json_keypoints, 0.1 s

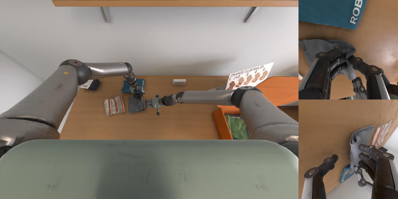R 498 8 872, 22 65 -72, -27 76 60, 49, tips 0 -34 145, 23 32 147, 0 33 147, -23 33 147. L 578 79 876, -10 -26 -96, 9 -96 25, 0, tips 0 8 143, 23 -7 145, 0 -10 147, -23 -6 145. Base. Head 0 60. Camera 123 0 1620, 49 0 -87, 0 -100 0
{"right": {"points": [471.4, -70.0, 959.0, 507.4, -17.8, 851.5, 489.1, 34.2, 892.7], "thumb": [0.0, -33.9, 145.2], "index": [23.0, 32.5, 147.0], "middle": [0.0, 32.7, 146.8], "ring": [-23.0, 32.5, 146.8]}, "left": {"points": [590.8, 109.4, 991.6, 579.3, 68.9, 878.8, 577.3, 88.4, 873.8], "thumb": [0.0, 7.7, 142.6], "index": [23.0, -6.7, 145.0], "middle": [0.0, -10.2, 146.7], "ring": [-23.0, -6.4, 145.1]}, "base": [0.0, 0.0, 0.000], "head": [0.001, 1.051]}

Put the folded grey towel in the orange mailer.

{"right": {"points": [473.4, -65.8, 956.0, 508.0, -13.1, 848.0, 491.3, 39.6, 891.2], "thumb": [0.0, -34.5, 145.2], "index": [23.0, 32.7, 147.0], "middle": [0.0, 33.0, 146.8], "ring": [-23.0, 33.5, 146.8]}, "left": {"points": [590.7, 109.5, 991.6, 579.2, 69.0, 878.8, 577.3, 88.3, 873.8], "thumb": [0.0, 3.0, 140.6], "index": [23.0, -6.9, 144.5], "middle": [0.0, -4.3, 144.7], "ring": [-23.0, -6.6, 144.3]}}
